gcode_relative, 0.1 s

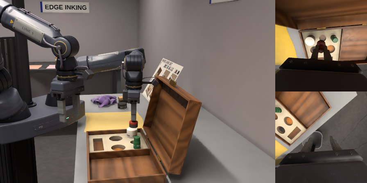R 475 -177 1064, 1 0 -100, 18 -98 0, 59. L 510 133 982, -1 0 -100, 58 -81 0, 16. Base. Camera 1170 -789 1366, -55 80 -24, 82 57 1

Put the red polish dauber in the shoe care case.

T1 G91 G1 X2.3 Y-9.9 Z2.4 A-0.2 B0.2 C-1.2 S59.3
T2 G91 G1 X1.3 Y-1.2 Z-10.7 A0.0 B0.0 C0.0 S0.4
